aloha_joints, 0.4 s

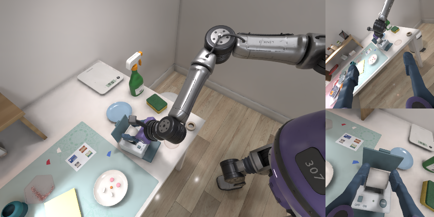R joints 85 27 -110 80 -145 74 106, 679 -262 115, 65 -44 -62, -56 -83 1, 45. L joints 18 39 -6 135 -102 67 -35, 425 142 299, 45 -82 -36, -88 -33 -34, 100. Torso joints 202. Camera 616 71 695, -11 -58 -81, -99 15 2
[0.310, 0.677, -0.103, 2.350, -1.776, 1.168, -0.609, 1.00, 1.484, 0.478, -1.915, 1.392, -2.535, 1.298, 1.851, 0.45, 0.202]

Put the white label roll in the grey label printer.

[0.316, 0.677, -0.103, 2.350, -1.775, 1.171, -0.605, 1.00, 1.441, 0.457, -1.930, 1.349, -2.563, 1.266, 1.879, 0.40, 0.200]
